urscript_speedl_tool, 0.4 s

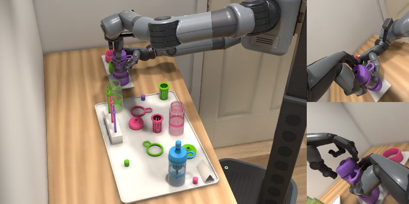R -141 1093 1562, -57 25 -78, -81 0 59, 50, tips 17 13 124, 27 80 125, 6 80 125, -14 43 57. L -146 1036 1555, -1 100 -2, 5 -2 -100, 62, tips 16 -8 123, 27 -86 125, 6 -86 124, -13 -40 65. Camera 1183, 0 64 77, 100 0 0

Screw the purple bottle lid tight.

speedl(in_tool([0.000, 0.000, 0.000, 0.00, 0.00, 0.00]), a=5) # right
rq_move(160) # right
set_thumb([0.000, 0.000, 0.000]) # right
set_index([0.000, 0.000, 0.000]) # right
set_middle([0.000, 0.000, 0.000]) # right
set_ring([0.000, 0.000, 0.000]) # right
speedl(in_tool([0.001, -0.002, 0.000, 0.00, 0.01, -1.04]), a=5) # left
rq_move(93) # left
set_thumb([0.000, 0.000, 0.000]) # left
set_index([0.000, 0.000, 0.000]) # left
set_middle([0.000, 0.000, 0.000]) # left
set_ring([0.000, -0.001, 0.004]) # left
